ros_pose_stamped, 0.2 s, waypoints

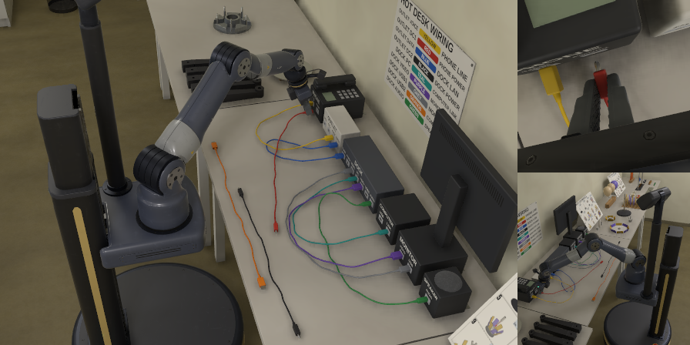R 626 379 40, 33 0 -94, 0 -100 0, 11. Base. Camera -38 -1305 1280, 21 73 -65, 96 -26 2
pose: {position: {x: 0.6260, y: 0.3787, z: 0.0398}, orientation: {x: -0.986, y: -0.001, z: -0.168, w: 0.001}}
gripper: {position: 0.0110}
base: {forward: 0.0000, left: 0.0000, turn_left: 0.000}

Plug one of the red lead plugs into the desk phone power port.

pose: {position: {x: 0.6297, y: 0.3786, z: 0.0386}, orientation: {x: -0.986, y: 0.003, z: -0.169, w: 0.004}}
gripper: {position: 0.0000}
base: {forward: 0.0002, left: 0.0000, turn_left: 0.000}
